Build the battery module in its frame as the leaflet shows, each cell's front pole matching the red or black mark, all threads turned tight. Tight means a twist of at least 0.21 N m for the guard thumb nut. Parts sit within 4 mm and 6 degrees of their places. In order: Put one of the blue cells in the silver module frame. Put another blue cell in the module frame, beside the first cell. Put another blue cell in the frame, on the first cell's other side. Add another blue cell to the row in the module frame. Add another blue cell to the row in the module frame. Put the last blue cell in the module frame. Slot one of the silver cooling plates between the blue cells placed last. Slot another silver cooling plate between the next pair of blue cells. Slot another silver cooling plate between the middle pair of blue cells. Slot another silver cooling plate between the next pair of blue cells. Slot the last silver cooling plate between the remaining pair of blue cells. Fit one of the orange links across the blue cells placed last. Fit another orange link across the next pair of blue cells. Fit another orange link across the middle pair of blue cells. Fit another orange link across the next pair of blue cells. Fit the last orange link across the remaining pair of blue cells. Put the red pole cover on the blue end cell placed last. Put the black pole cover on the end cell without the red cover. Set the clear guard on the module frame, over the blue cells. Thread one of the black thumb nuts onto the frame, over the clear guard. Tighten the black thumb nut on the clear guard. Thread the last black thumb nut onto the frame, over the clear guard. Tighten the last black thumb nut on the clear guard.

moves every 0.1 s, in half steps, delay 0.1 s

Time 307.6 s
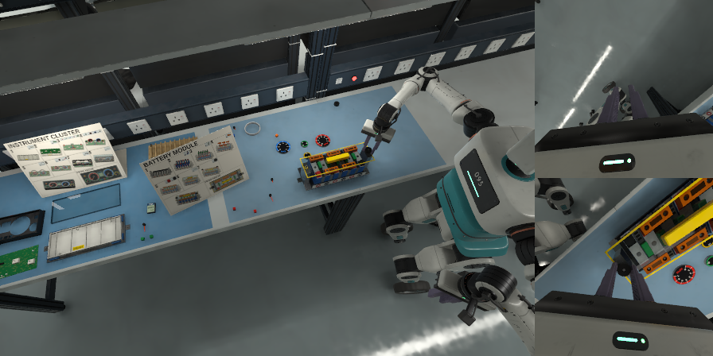C561 R617784440500600501419499558031e671722491 L626738272500600500412500547022e674703224

R497498499500604500500
R496498499500604500500
R496498499500604500500
R496498499501604502500
R496498501501604502500
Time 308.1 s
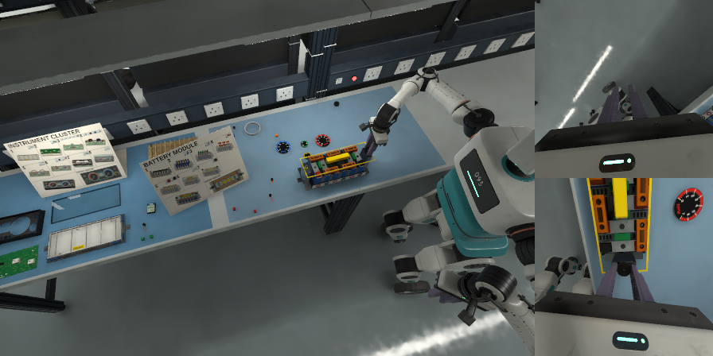C561 R617784440501600500503500600031e671722491 L626738272500600500412500547022e674703224

R496498501501606502500e497494499
R496498501501602502500
R496498501501584502500
R496498501501564502500
R496498501501544502500
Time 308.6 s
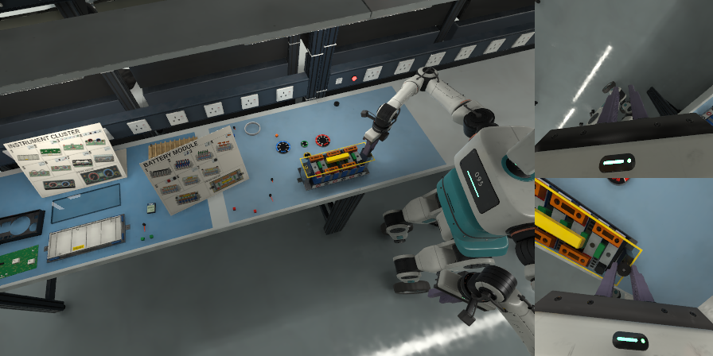C561 R617784439501600500581500558031e671722491 L626738272500600500412500547022e674703224

R496498501501528502500
R498498501500522500500
R500498500500520500500
R499498498500520500500
R499498498500520500500
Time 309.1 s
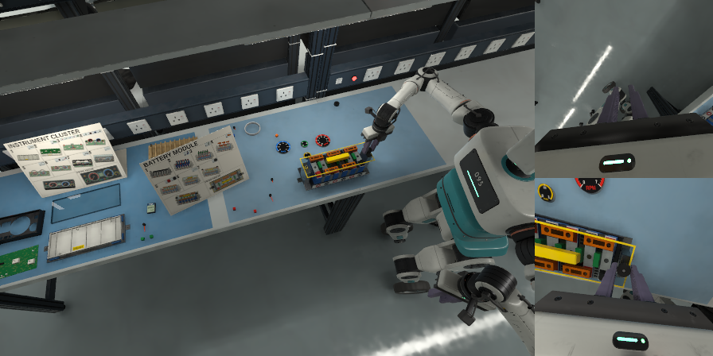C561 R617784440500600500594500534031e671722491 L626738272500600500412500547022e674703224

R497498499500520500500
R498498501500520500500
R500500500500496500500
hold
hold
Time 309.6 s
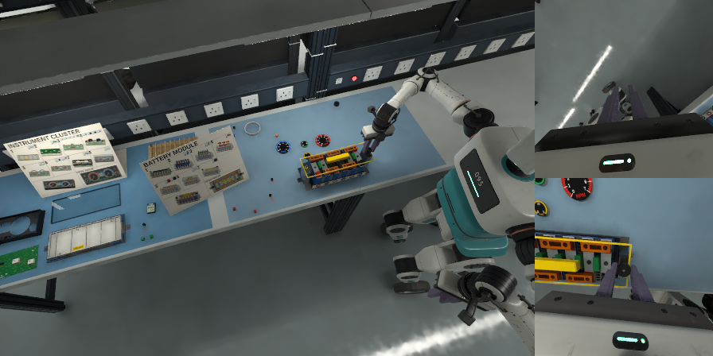C561 R617784440500600500598499522030e671722491 L626738272500600500412500547022e674703224

hold
hold
R499500498500498500510
R499500498500498500509
hold
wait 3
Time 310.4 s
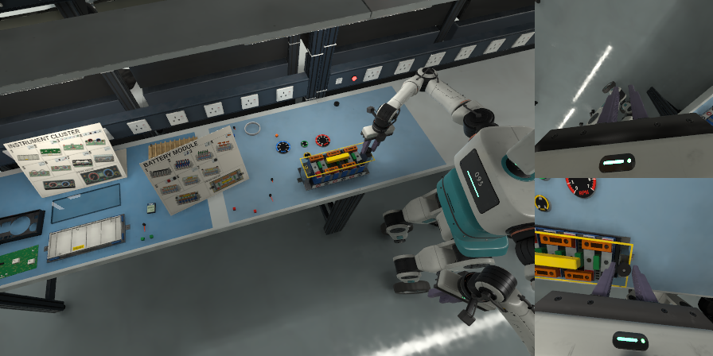C561 R617784439500600500597500525039e670723491 L626738272500600500412500547022e674703224

hold
hold
R501480504500498500500
R501460510500494500500
R503448533500476500500
R505446557500458500503
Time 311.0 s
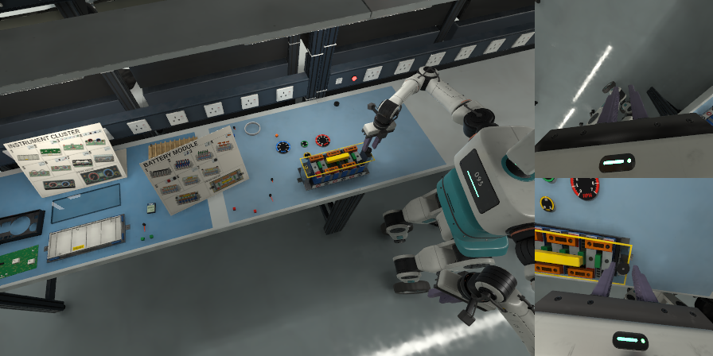C561 R617778441500600500596500529039e671721491 L626738272500600500412500547022e674703224

R507464574500448500500
R507486580500442500504
R506498585500438500500
R507502587500438500500
R506506585500438500500
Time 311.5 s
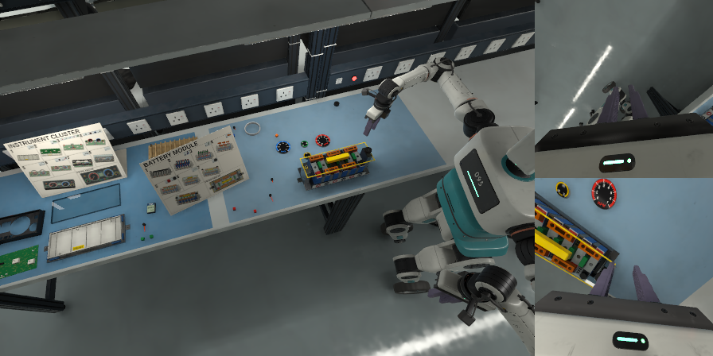C561 R619772462500600500568500573043e684713495 L626738272500600500412500547022e674703224

R506508585500438500503
R508510584502438499500
R508514584503438501500
R506518585501438502500
R507520587500438500500
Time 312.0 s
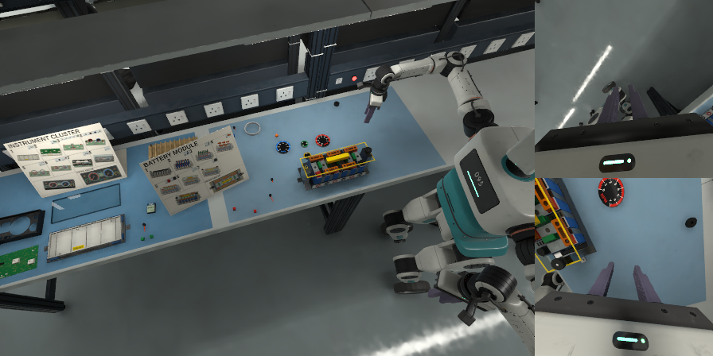C561 R620775485500600500517500599046e694708496 L626738272500600500412500547022e674703224

R506524585502438499500
R506526585503438501504
R506530585501436502500
R506532585500436500505
R506536585502438499500
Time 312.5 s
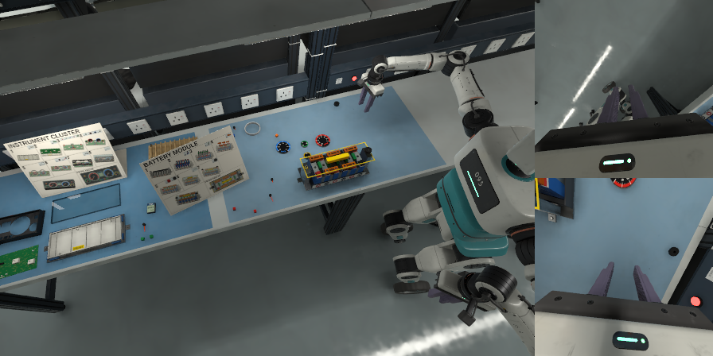C561 R622782509500600499459501591047e696707496 L626738272500600500412500547022e674703224

R506540585503438501500
R506544585503438501500
R506546585502438499503
R505548583502438499500
R504548579503442501500
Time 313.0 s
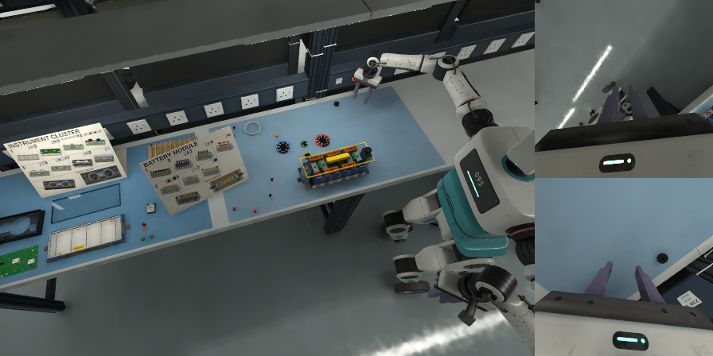C561 R624793532500600499416501554054e689712496 L626738272500600500412500547022e674703224

R505538562503454501500
R502526542502468499500
R498512520502484499500
hold
hold
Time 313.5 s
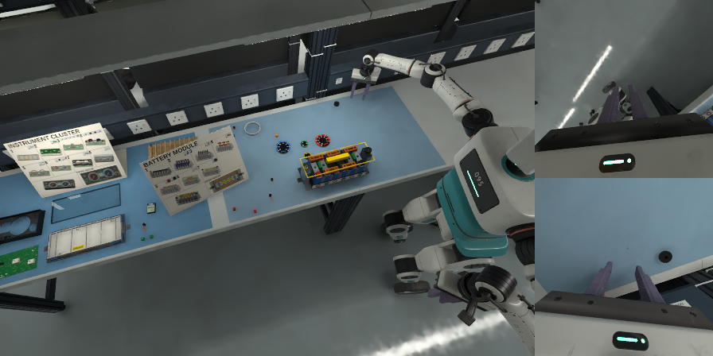C561 R625801544500600500403500526054e679720494 L626738272500600500412500547022e674703224

B501500500
B510500501
R498500501 B525500502
B540500503
B547500503
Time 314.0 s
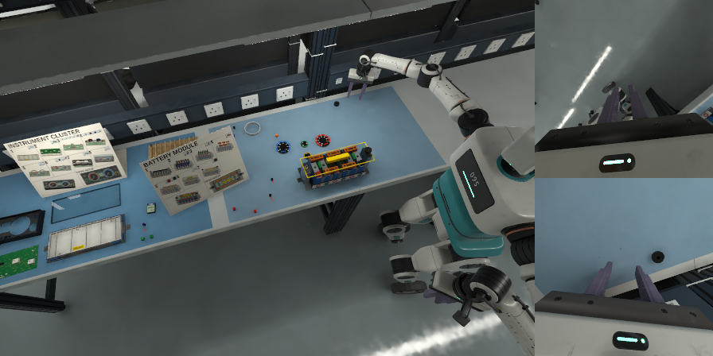C561 R618801544500600500403500526054e675720494 L620738272500600500411500546022e669703224

B546500503
B536500503
B519500502
hold
hold
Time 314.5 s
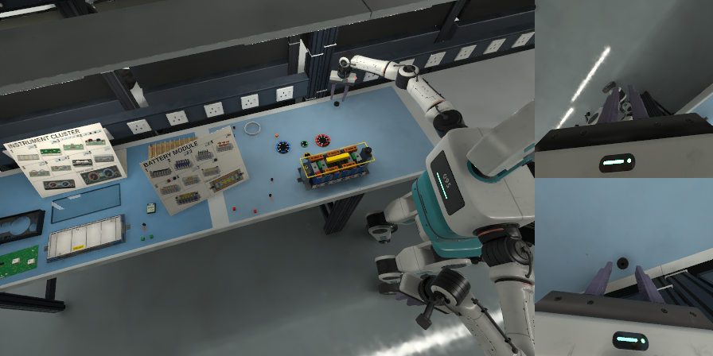C561 R596801542501600500403501525054e652720493 L601738270501600500411501545022e650703223

hold
hold
hold
hold
R497500499
R497502499498500501500
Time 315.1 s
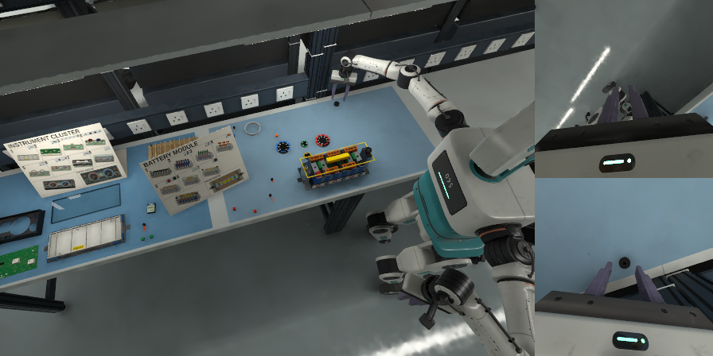C561 R598801542500600500403500525054e653720493 L603738271500600500411500545022e651703223

R497500499
hold
hold
hold
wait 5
Re498488501
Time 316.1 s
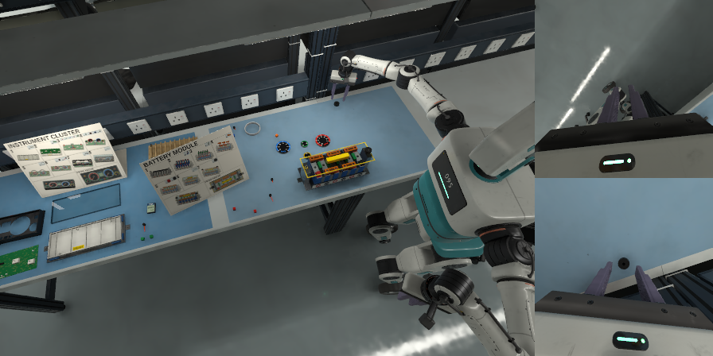C561 R597801542500600499403500525054e652720493 L603738271500600500411500545022e651703223

hold
Re496488501
hold
Re499486503
hold
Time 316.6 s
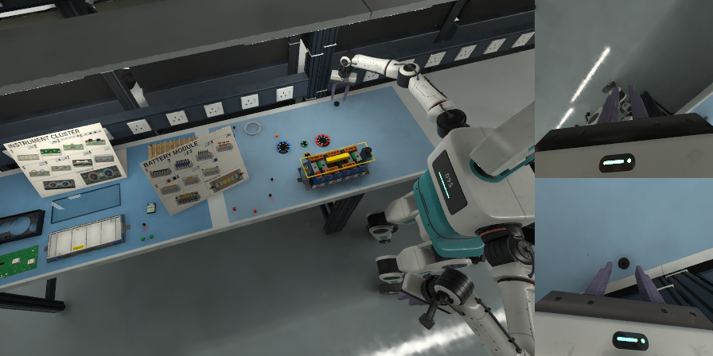C561 R597801542500600499403500525054e651718493 L603738271500600500411500545022e651703223

hold
Re496488501
hold
R498500501e494492500
Re496492499
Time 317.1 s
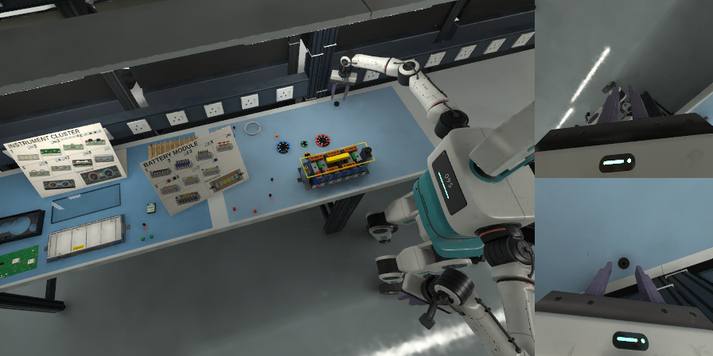C561 R597801542500600500403500525054e651715493 L603738271500600500411500545022e651703223

hold
hold
hold
R502514499
R502528499
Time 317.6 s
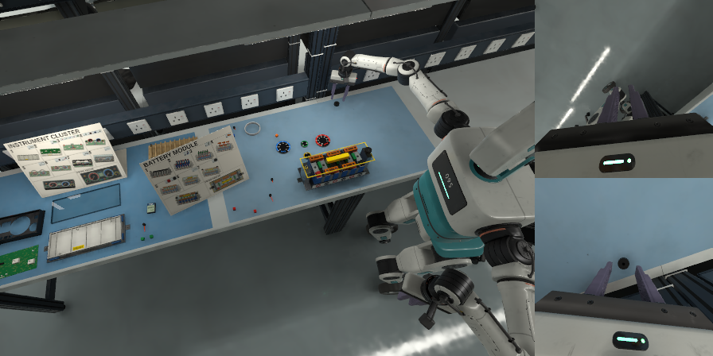C561 R597801542500600499403500525054e650714493 L603738271500600500411500545022e651703223

R501536497
R500538500
R500536500
R500530500
R500516500
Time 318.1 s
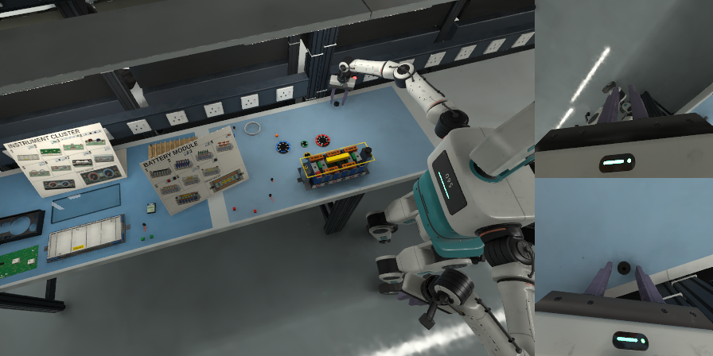C561 R597810542500600499403500525054e647717492 L603738271500600500411500545022e651703223

hold
R500500500
R500500500500500500465
hold
hold
hold
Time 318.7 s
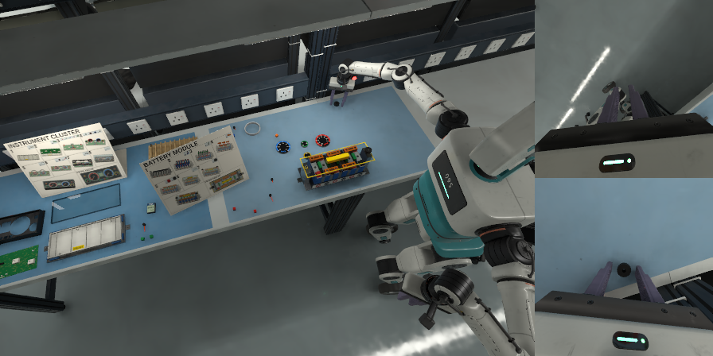C561 R597812542500600499403500525046e646718492 L603738271500600500411500545022e651703223

hold
hold
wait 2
R499480498500498500500
R497458491500496500500
R488440470500490500500
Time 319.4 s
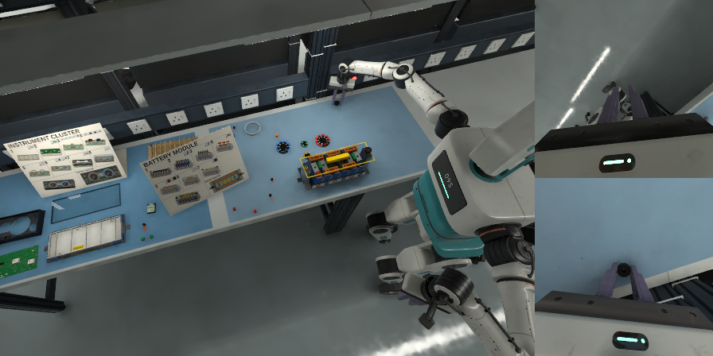C561 R597809542500600500403500524030e647718492 L603738271500600500411500545022e651703223

R475436445500480500500
R465448423499472498500
R460464410499468498500
R456472405499466498500
R458474402498464501500
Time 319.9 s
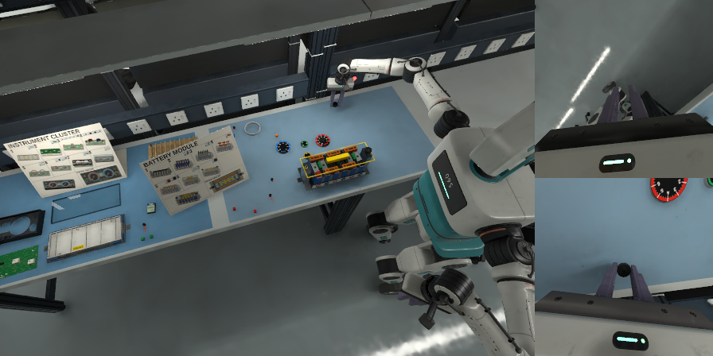C561 R589796523501600501400501501030e656712494 L603738271500600500411500545022e651703223

R456474403498464501500
R456476405497466499500
R456476403497466499500
R458474402498464501500e466488493 Le501500502
R458474404500464500500
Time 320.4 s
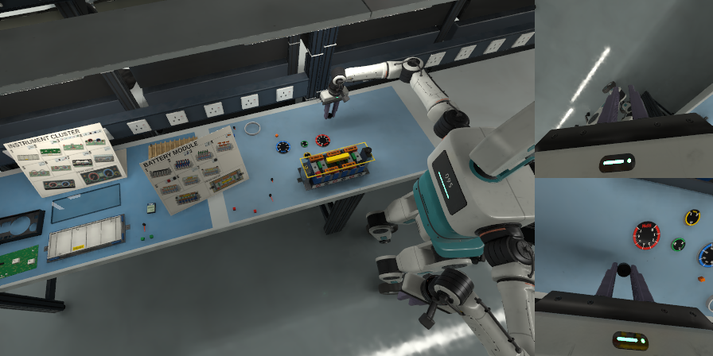C561 R577789497501600500405501468030e652711494 L603738271500600500411500545022e651703223

R456474405500466500500
R456476403497466499500
R456474403498464501500
R456474405500464500500
R456474405500466500500
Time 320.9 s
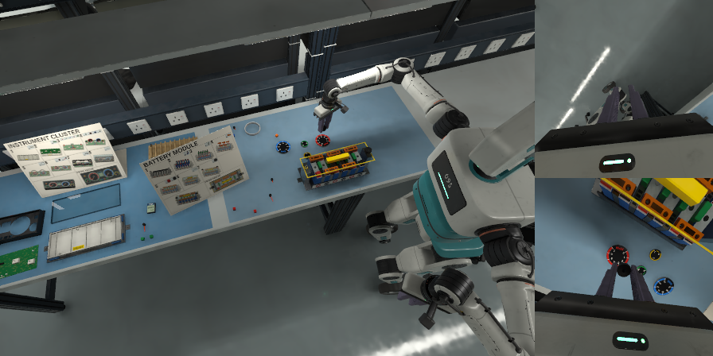C561 R565782471501600501421501438030e639708489 L603738271500600500411500545022e651703223

R456474405498466501500
R456474403498464501500
R456474403500464500500
R456476405500466500500e435482446
R456474405498466501500e441480444
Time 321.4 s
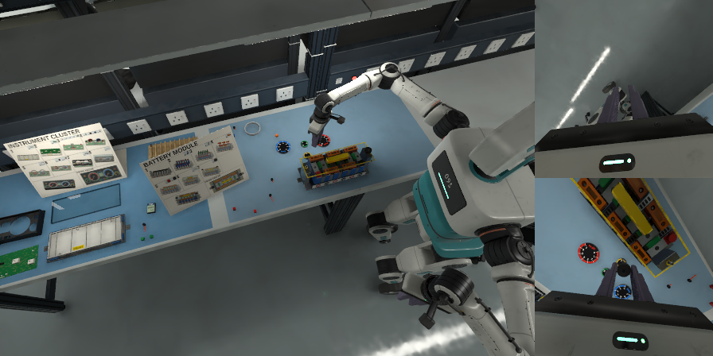C561 R553775444501600501446501416030e622705479 L603738271500600500411500545022e651703223

R456476405498466501500
R458490409501466502500
R462506416501470502500
R475524445498480501500
R490534476498490501500
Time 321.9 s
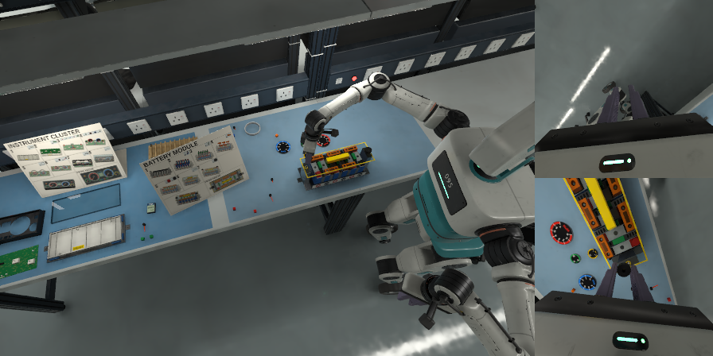C561 R542772420501600501474501404030e606703462 L603738270500600500411500545022e651703223

R496526495
R500510500
hold
hold
hold
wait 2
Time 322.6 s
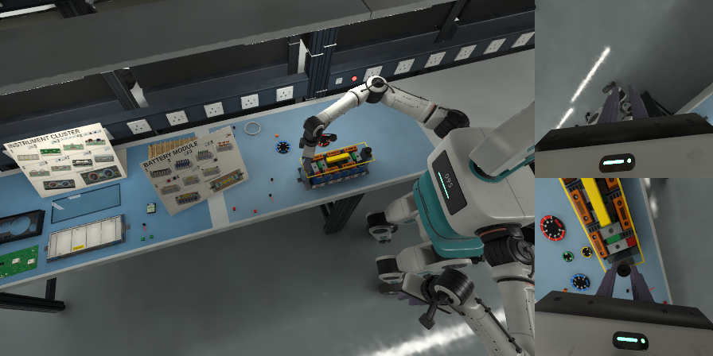C561 R542777419501600500476500403030e604705459 L603738271500600500411500545022e651703223

R501510502500502500500
R501518502
R501522502
R501520502
R500518500
R501516502
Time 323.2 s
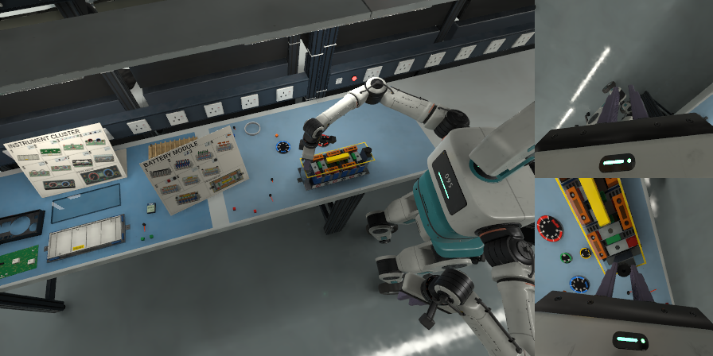C561 R542781419501600500475500403030e604707460 L603738270500600500411500545022e651703223

R501510502
R501504502
hold
hold
R501504502502516499500
R501504502502536499500
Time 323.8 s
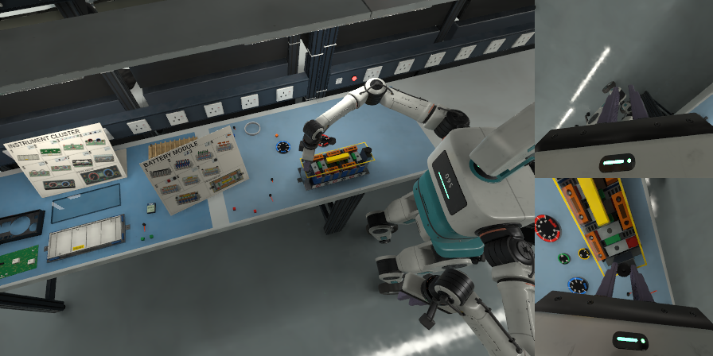C561 R542782419500600500475500403030e604708460 L603738270500600500411500545022e651703223

R501504502502566499500
R501504502502594499500
R501504502502608499500e499494498
R501504502502610499500
R501504502500610500500
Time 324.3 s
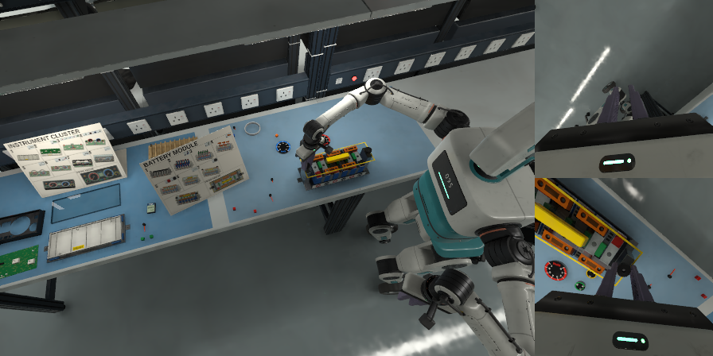C561 R542782419500600500420500440030e604707460 L603738270500600500411500545022e651703223

R501504502499608498500
R501504502499608498500
R501502502499610498500e499490498
R501502502499610498500
R501502502499610498500
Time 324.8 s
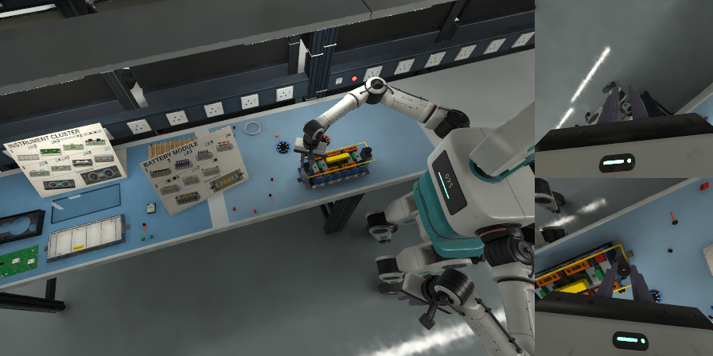C561 R542783419500600499407500536030e604706460 L603738270500600500411500545022e651703223

R501502502499610498500
R501502502499610498500
R503502501499608498500
R503502501500608500500
R503502501498608501500
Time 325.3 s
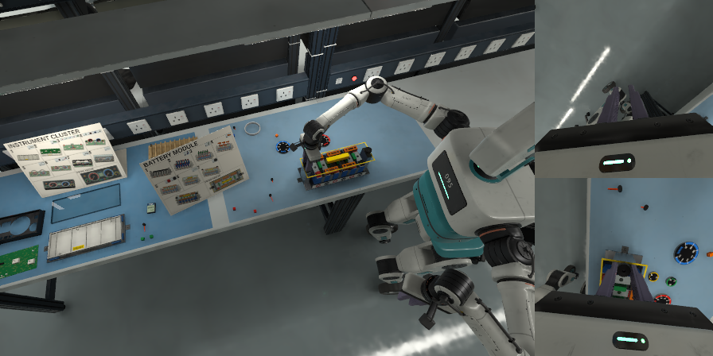C561 R541783419499600500482500598030e604705459 L603738270500600500411500545022e651703223

R503502501498608501500e500490500
R503502501498610501500
R503502501498610501500
R503502501498608501500
R502502499500608500500
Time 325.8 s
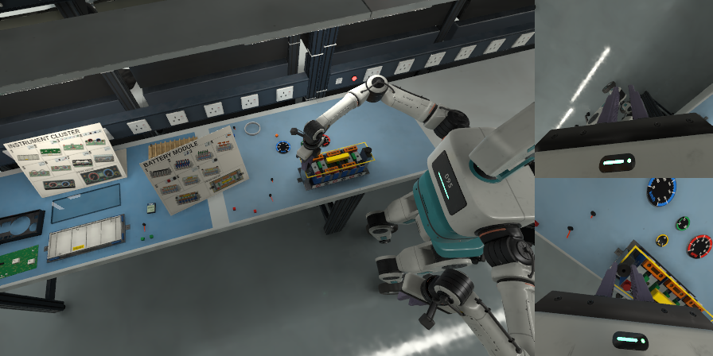C561 R541783419499600500575500567030e604703459 L603738270500600500411500545022e651703223

R500502500500608500500
R500502500498608501500
R501502502500608500500
R501502502500602500500e502490499
R500502500500564500500
